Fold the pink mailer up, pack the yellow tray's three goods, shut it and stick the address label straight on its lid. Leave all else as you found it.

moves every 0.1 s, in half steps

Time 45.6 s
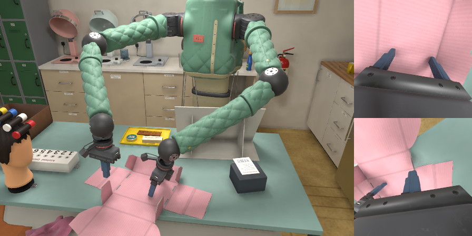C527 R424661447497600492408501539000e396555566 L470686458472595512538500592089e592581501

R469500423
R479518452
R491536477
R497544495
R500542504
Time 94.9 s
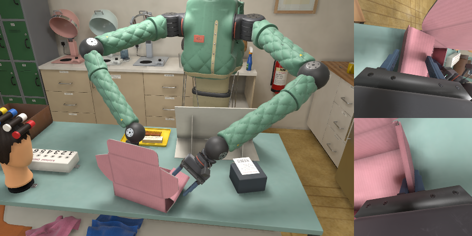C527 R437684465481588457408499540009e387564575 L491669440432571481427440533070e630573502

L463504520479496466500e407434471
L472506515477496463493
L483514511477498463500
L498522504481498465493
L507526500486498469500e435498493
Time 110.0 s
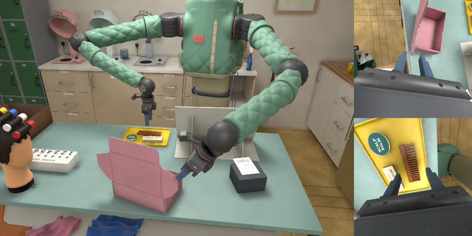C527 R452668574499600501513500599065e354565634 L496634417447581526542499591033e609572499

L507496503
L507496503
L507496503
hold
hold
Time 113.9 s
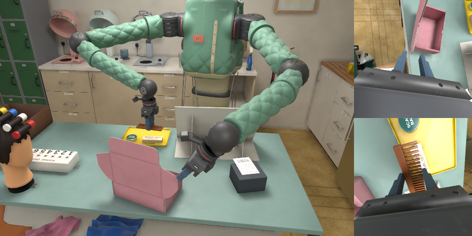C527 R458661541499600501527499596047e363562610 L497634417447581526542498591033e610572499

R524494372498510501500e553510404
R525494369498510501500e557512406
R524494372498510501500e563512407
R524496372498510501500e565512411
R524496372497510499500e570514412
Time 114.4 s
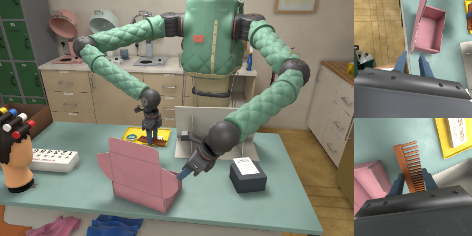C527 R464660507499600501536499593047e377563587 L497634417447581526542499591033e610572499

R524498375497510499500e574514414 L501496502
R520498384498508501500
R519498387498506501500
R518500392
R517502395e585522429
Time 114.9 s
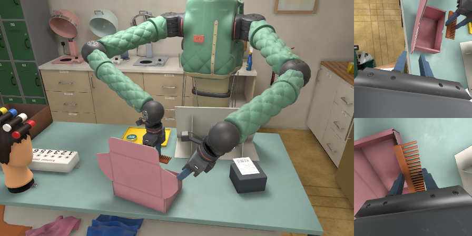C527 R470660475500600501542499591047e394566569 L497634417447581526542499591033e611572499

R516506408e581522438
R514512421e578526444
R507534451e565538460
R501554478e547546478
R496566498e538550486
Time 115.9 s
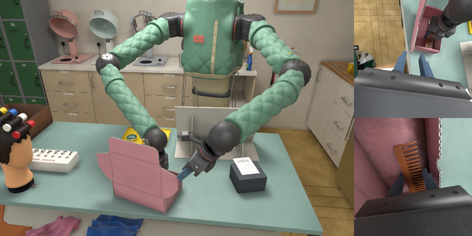C527 R473681457499600501542500591047e411579559 L497634417447581526542499591033e611572499

R499522503
R498516504
R498510504
R499504503500500500512
hold
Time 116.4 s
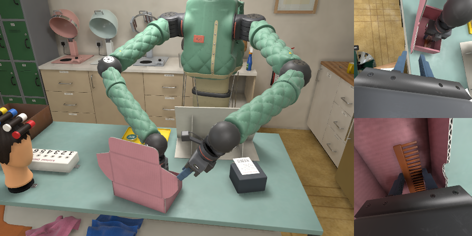C527 R473686457499600501542500591047e412582559 L497634417447581526542499591033e611572499

R499500503
hold
hold
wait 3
R496496505
hold
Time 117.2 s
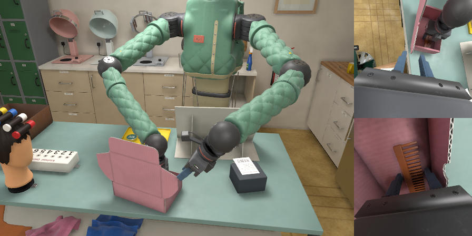C527 R473686457499600501542500591059e412582559 L497634417447581526542499591033e611572499

hold
R499496503
hold
R499494503e522502486
R499478503e518496487
R501458502
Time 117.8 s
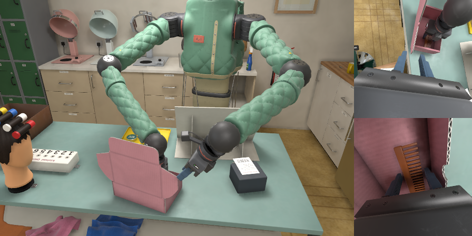C527 R472685457499600501542500591059e412580558 L497634417447581526542499591033e611572499

R499436503
R499416503
R498406508e494462494
R497412518e491460496
R493434549500494500500
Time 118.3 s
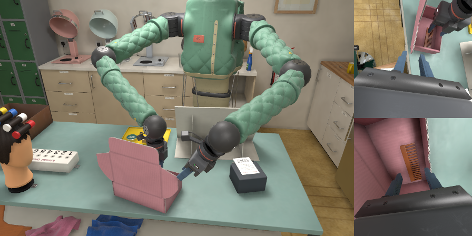C527 R472665459499600500542500591059e405569560 L497634417447581526542499591033e611572499

R488466587500488500500
R482486615500486500500
R480492628502484499497e438496555
R481496632502484499500e438494560
R483500633502484499500e442500562
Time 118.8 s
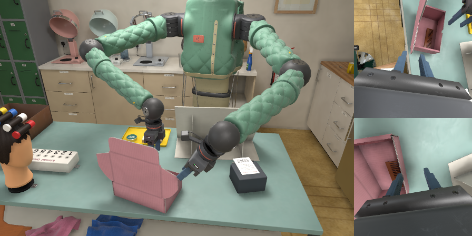C527 R469660483499600500531500595056e387564575 L497634417447581526542499591033e611572499

R483502635503484501500e442504566
R483504635503484501500e447502566
R483504633502484499500e451500565
R483504633500484500500e453504569
R482504631501484502500e456506570
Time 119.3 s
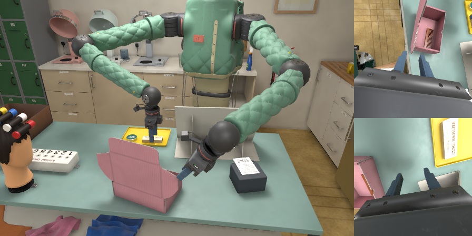C527 R464661522499600499516501599056e371562596 L497634417447581526542499591033e610572499

R484506625503486501500e463506565
R487518612502490499500e470510558
R490530591502494499500e479518546
R493532565e491516524
R497526542e496514512
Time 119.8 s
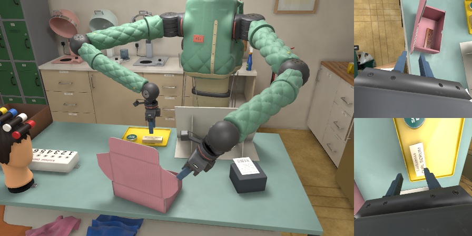C527 R460666548499600500508500600056e362565612 L497634417447581525542499591033e610572499

R501514521
hold
hold
hold
hold
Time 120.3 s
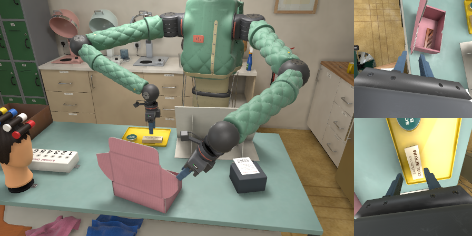C527 R460668550499600501508500600056e362566613 L497634417447581526542499591033e610572499

hold
hold
R504498500
hold
hold
hold
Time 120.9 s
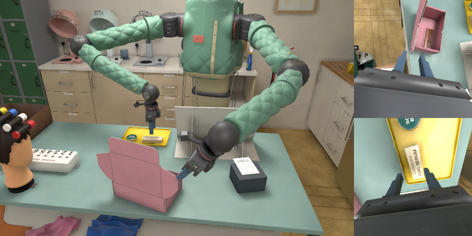C527 R460669550499600501508499600056e362566613 L497634417447581526542499591033e610572499

R501518509
R498538515500498500500
R497550518
R495548515498498501500
R497542511e510520489
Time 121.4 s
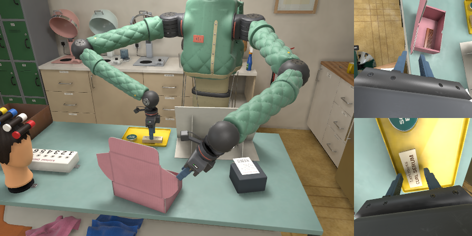C527 R459679553499600500506500600056e362571614 L497634417447581526542499591033e610572499

R500530504500498500500
R504520502
R504516502
R503508501
R503504501
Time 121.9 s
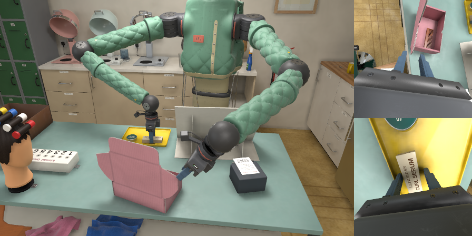C527 R459684553499600501506499600056e363573613 L497634417447581526542499591033e610572499

hold
hold
R501496502500500500460
R501496502500500500460
R503498501500500500460
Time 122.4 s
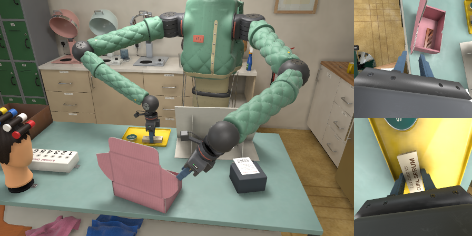C527 R459685553500600501506499600041e363574613 L497634417447581526542499591033e610572499

R504498502498500501460
hold
hold
hold
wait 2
R503474501
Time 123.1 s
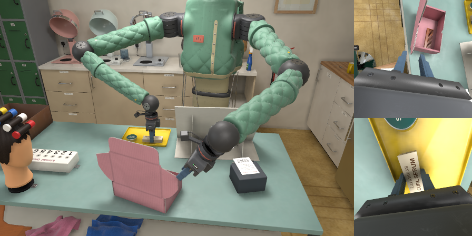C527 R459684553499600500506500600038e363574613 L497634417447581526542499591033e610572499

R502446499501498502500
R502424487501486502500e497460488
R499418475500472500500e498448482
R497412450500458500500e506442468
R493424431503450501500e511450460
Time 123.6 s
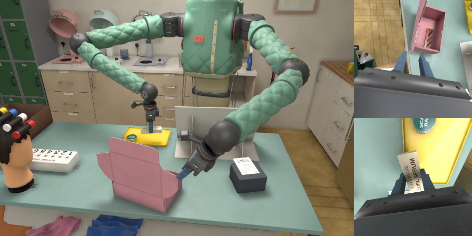C527 R458665545499600500482500598038e362563612 L497634417447581525542499591033e610572499

R491448405503444501500e522462444
R487476388500444500500e533478432
R485490377500444500500e539488426
R485494377500444500500e542494427
R486494379500444500500e549496423
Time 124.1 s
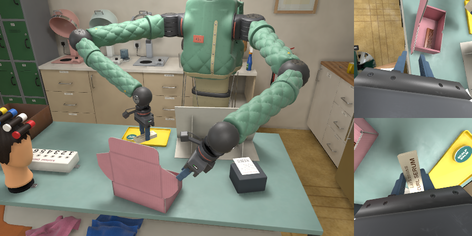C527 R454660514499600501436499577038e369556597 L497634417447581526542498591033e610572499

R485494377498442501500e551498423
R487494384498442501500e554508427
R488494390498446501500e554512431
R486498391500462500500e558518431
R485498392498480501500e561524432
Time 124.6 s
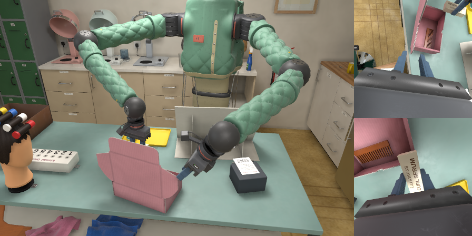C527 R450660484499600502410499543038e381555581 L497634417447581526542499591033e610572499

R486500398e564524432
R488502404e564528437
R490506415e565532441
R492512430e562536448
R494530457e554542457
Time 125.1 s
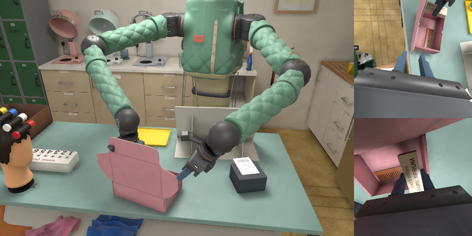C527 R447662462499600501409499542038e393559568 L497634417447581526542499591033e611572499

R496550482e543550471
R496564498e537554480
R499560503e535552481
R499550506500500500500e532548483
R499538503e532542483
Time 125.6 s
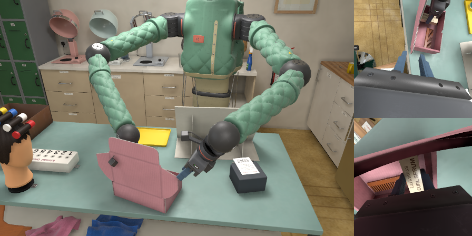C527 R446677459499600501409499542038e398568565 L497634417447581526542499591033e611572499

R499528503e530536484
R500526504e528534488
R500522504e528534485
R502516503e526530489
R501510502e527526486
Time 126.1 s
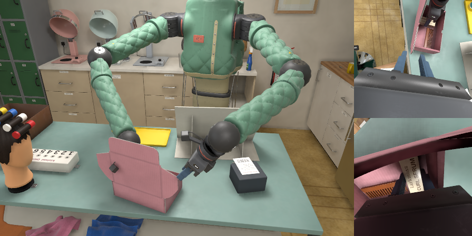C527 R446684459499600501409499542038e400572565 L497634417447581526542499591033e611572499

R499506503500500500511e525522487
hold
hold
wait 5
R498498504
hold
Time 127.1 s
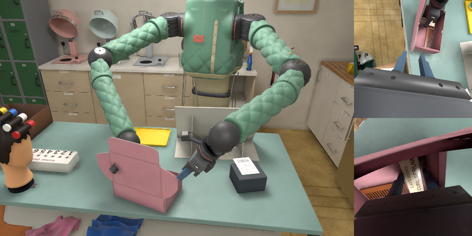C527 R446685459499600501409499542049e401572564 L497634417447581526542499591033e611572499

hold
R499496503
hold
R499492503
R501476502
R501456502
R501428502
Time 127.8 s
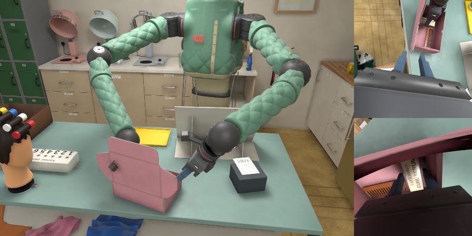C527 R446681459499600501409499542049e399570565 L497634417447581526542499591033e611572499

R500410504e497466495
R498406513e491460501
R497416530500502500505e484462508
R490442567498508501500
R481474606497514502504
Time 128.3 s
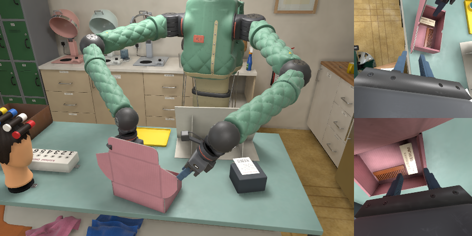C527 R445661466498600500410499544054e390557571 L497634417447581526542499591033e611572499

R476492628497518502500e434492569
R475496635497518502504e438490571
R476498637498518501500e440494577
R477500641498518501504e441498583
R478504639498518504500
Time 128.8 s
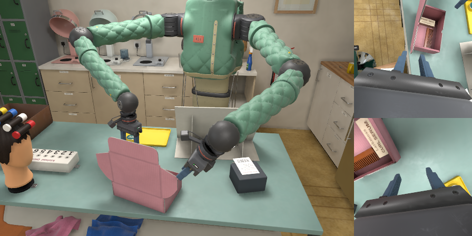C527 R439660500496600496418499558066e370552595 L497634417447581526542499591033e611572499

R479504640498518504505
R479504637498518501500e457508586
R479504637498518501504e459502589
R478502636498518504500
R479504630498518504500
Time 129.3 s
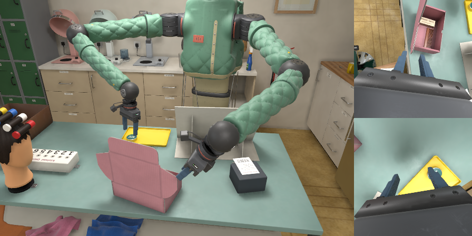C527 R433661536493600494429499570075e357552622 L497634417447581526542499591033e610572499

R483518614499512503500
R488530594501506502500e484516557
R492530564500502500500e495512529
R496524540
R498514520
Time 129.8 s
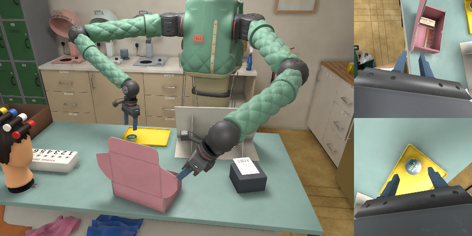C527 R429667557492599493433500575075e352556639 L497634417447581526542499591033e610572499

hold
hold
hold
hold
hold
R506498501
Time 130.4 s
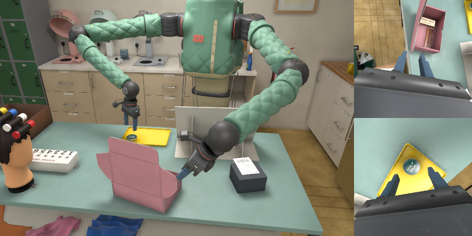C527 R429668558492599493433499575075e352556640 L497634417447581526542499591033e610572499

hold
hold
hold
R503518501
R503538498
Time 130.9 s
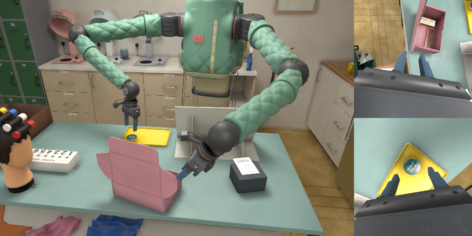C527 R429668558492599493433499575075e352557639 L497634417447581526542499591033e610572499

R502548496
R502544496e512518462
R503540501
R503530501
R504520502
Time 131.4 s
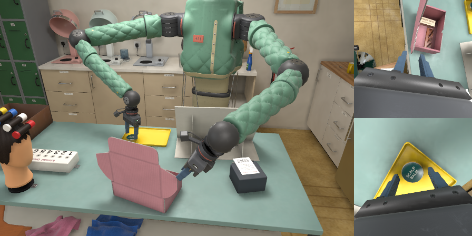C527 R429681557492599494433499575075e354562634 L497634417447581526542499591033e610572499

R502514503
R502508503
R501504502
R503500501
hold
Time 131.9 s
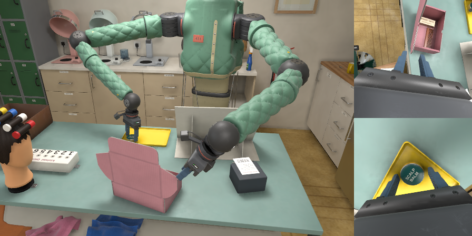C527 R429684557492599493433499575075e354563634 L497634417447581526542499591033e610572499

R503498501500500500460
R501498502500500500460
R501496502500500500460
R502496503501500502460
R504496502501500502490
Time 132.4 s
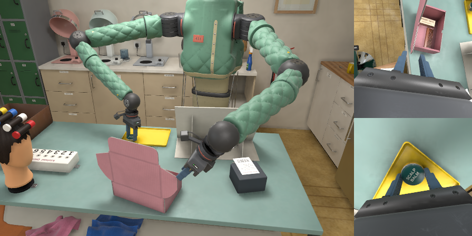C527 R429684557492599494433499575057e354563633 L497634417447581526542499591033e610572499

R503498501500500500490
R503498501498500501490
hold
R502496503500500500500
hold
